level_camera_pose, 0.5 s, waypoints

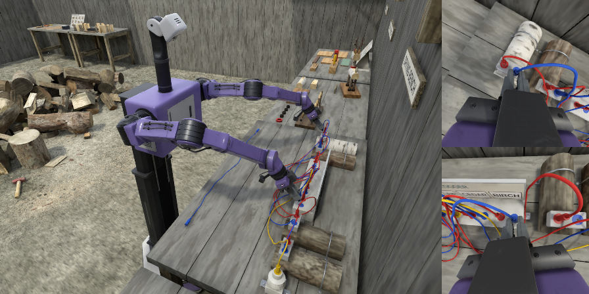R 296 774 838, 60 79 -14, -22 0 -97, 11. L 555 740 1372, 61 79 -8, -13 0 -99, 11. Base. Camera 883, -1 53 85, 100 2 0
R574694459560579486478500403011 L639685593561579492487500401011 B500500500

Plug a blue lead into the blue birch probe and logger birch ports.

R574696460560579486478500403000 L639687593561579492487500401000
